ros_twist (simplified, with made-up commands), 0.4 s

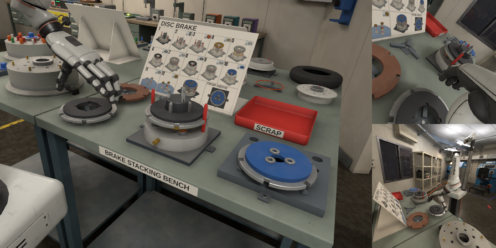R 569 118 945, -1 -2 -100, 0 -100 2, 136, tips 21 -38 162, 30 170 161, 5 171 162, -18 172 157, -40 168 130. Base. Camera -93 -377 1264, 86 22 -46, 28 -96 7

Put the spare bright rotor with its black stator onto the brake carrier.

twist: {linear: {x: -0.001, y: -0.002, z: -0.095}, angular: {x: 0.00, y: 0.00, z: 0.00}}
gripper: {position: 0.136}
thumb: {thumb_x: 0.000, thumb_y: 0.000, thumb_z: 0.000}
index: {index_x: 0.000, index_y: 0.000, index_z: 0.000}
middle: {middle_x: 0.000, middle_y: 0.000, middle_z: 0.000}
ring: {ring_x: 0.000, ring_y: 0.000, ring_z: 0.000}
little: {little_x: 0.000, little_y: 0.000, little_z: 0.000}
cmd_vel: {linear: {x: 0.000, y: 0.000}, angular: {z: 0.000}}
